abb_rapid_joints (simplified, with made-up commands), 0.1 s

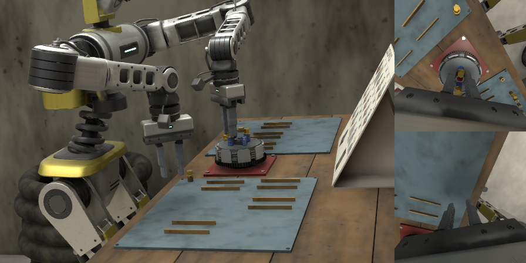R joints 106 70 -120 140 -98 76 -51, 284 -241 62, 0 0 -100, -86 -51 0, 28. L joints 101 13 -103 104 -82 77 128, 366 -13 98, 0 0 -100, -62 78 0, 21. Torso joints 391. Base. Camera 801 -1585 471, -31 93 -22, 95 29 -10
T_ROB_R: MoveAbsJ [105.5,69.9,-119.5,139.8,-98.2,76.3,-51.0], v10, fine, tool0;
T_ROB_R: g_MoveTo 27.6;
T_ROB_L: MoveAbsJ [100.7,12.6,-103.5,103.7,-82.4,76.7,127.6], v10, fine, tool0;
T_ROB_L: g_MoveTo 21.0;
Set_torso [391.2];
Set_base [0.0,0.0,0.0];

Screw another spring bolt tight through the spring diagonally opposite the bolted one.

T_ROB_L: MoveAbsJ [101.0,12.5,-103.8,103.7,-82.1,76.4,138.1], v20, fine, tool0;
